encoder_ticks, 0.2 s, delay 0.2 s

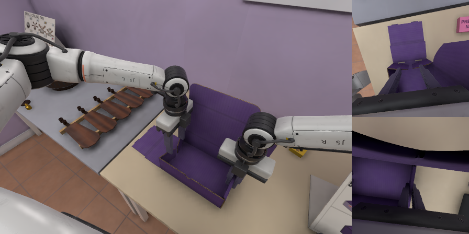R joints 97 16 -121 99 -87 61 -87, 416 -59 44, 0 -1 -100, -24 -97 1, 10. L joints 90 35 -105 98 -92 75 -40, 466 155 84, 1 0 -100, 97 -23 1, 63. Torso joints 377. Base. Camera 144 29 568, 65 26 -71, 36 -93 0
3155,2229,669,3169,1063,2740,1063,10,3077,2449,853,3160,1003,2903,1590,63,377,0,0,2048

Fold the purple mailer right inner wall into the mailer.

3129,2162,656,3094,1086,2796,1053,20,3068,2448,848,3154,1000,2898,1584,64,377,0,0,2048
